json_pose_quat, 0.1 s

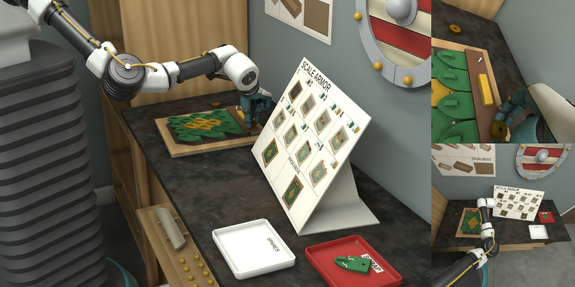R 463 -509 49, 0 0 -100, 93 37 1, 21, tips 15 27 124, 24 64 125, 7 63 126, -10 40 63, -21 39 57. Base. Camera -675 -1574 748, 61 66 -44, 72 -69 -4
{"arm": {"position": [0.463, -0.509, 0.049], "rotation": [0.001, 0.560, 0.828, 0.003], "gripper": 0.021, "thumb": [0.015, 0.027, 0.124], "index": [0.024, 0.064, 0.125], "middle": [0.007, 0.063, 0.126], "ring": [-0.010, 0.040, 0.063], "little": [-0.021, 0.039, 0.057]}, "base": [0.000, 0.000, 0.000]}

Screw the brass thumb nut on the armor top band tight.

{"arm": {"position": [0.463, -0.508, 0.049], "rotation": [0.000, 0.680, 0.734, -0.001], "gripper": 0.006, "thumb": [0.016, 0.035, 0.122], "index": [0.023, 0.060, 0.125], "middle": [0.006, 0.058, 0.124], "ring": [-0.010, 0.040, 0.061], "little": [-0.020, 0.039, 0.055]}}
